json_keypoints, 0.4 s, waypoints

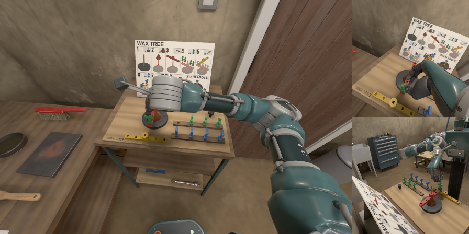R 489 69 1019, 10 37 -93, 99 -11 6, 14, tips 15 33 124, 23 61 125, 6 62 125, -10 42 59, -22 41 54. Camera 132 -8 1376, 66 -5 -75, -8 -100 0
{"arm": {"points": [477.3, 24.7, 1130.0, 472.0, 70.6, 1018.0, 505.6, 66.7, 1019.9], "thumb": [14.9, 32.6, 123.7], "index": [23.4, 61.0, 124.6], "middle": [6.4, 61.8, 124.8], "ring": [-10.4, 42.1, 58.7], "little": [-21.6, 40.5, 53.6]}}

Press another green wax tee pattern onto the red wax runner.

{"arm": {"points": [494.1, -8.3, 1136.6, 475.3, 34.3, 1024.5, 511.7, 39.7, 1026.5], "thumb": [14.8, 30.2, 124.7], "index": [23.4, 63.0, 125.6], "middle": [6.4, 62.2, 124.8], "ring": [-10.3, 41.3, 64.1], "little": [-20.5, 38.6, 56.7]}}
